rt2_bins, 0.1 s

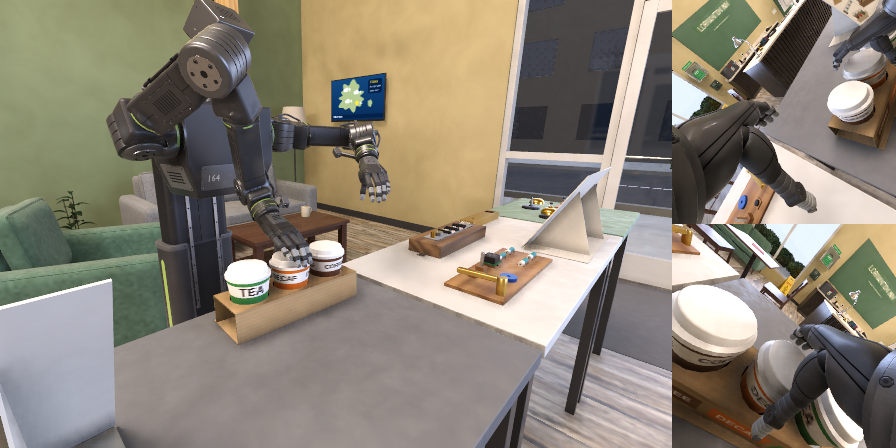R 390 -56 109, 21 -1 -98, 96 -19 21, 81, tips 11 -23 96, 18 102 96, 3 103 97, -11 103 94, -24 99 77. L 427 190 216, 11 -10 -99, -74 66 -14, 81, tips 13 22 97, 18 -101 97, 3 -101 98, -10 -101 95, -23 -98 78. Base. Camera 900 -551 387, -60 76 -26, 79 62 0

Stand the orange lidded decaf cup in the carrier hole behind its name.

0 128 128 132 128 128 128 0 128 127 128 128 128 128 128 128 128 128 129 128 128 128 127 128 128 128 128 128 128 0 128 128 128 128 128 128 128 128 128 128 128 128 128 128 128 128 128 128
